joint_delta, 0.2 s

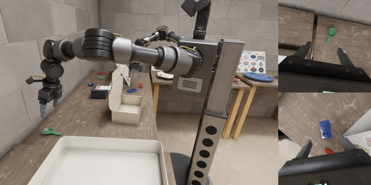R joints 107 40 -122 105 -53 10 -102, 530 -256 123, 5 22 -97, 97 -23 0, 88. L joints 109 46 -124 68 -66 11 -50, 637 513 174, 21 7 -98, 30 -95 0, 87. Torso joints 714. Base. Camera 19 987 581, 31 -86 -41, -93 -36 5

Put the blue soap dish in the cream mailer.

R502499502508498496507500 L502506501507501497501500 B513500475
